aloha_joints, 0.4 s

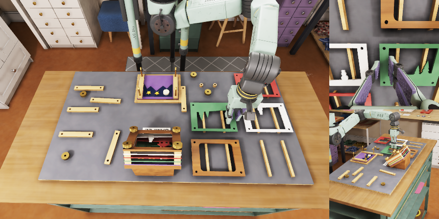R joints -68 109 85 98 70 92 -17, 708 144 897, 0 0 -100, -24 -97 0, 22. Torso joints 576. Base. Camera 997 -160 1508, -52 10 -85, 22 98 -2
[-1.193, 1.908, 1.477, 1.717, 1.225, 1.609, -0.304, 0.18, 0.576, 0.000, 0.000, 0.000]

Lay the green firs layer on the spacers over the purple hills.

[-1.193, 1.920, 1.464, 1.707, 1.211, 1.623, -0.301, 0.13, 0.577, 0.000, 0.000, 0.000]
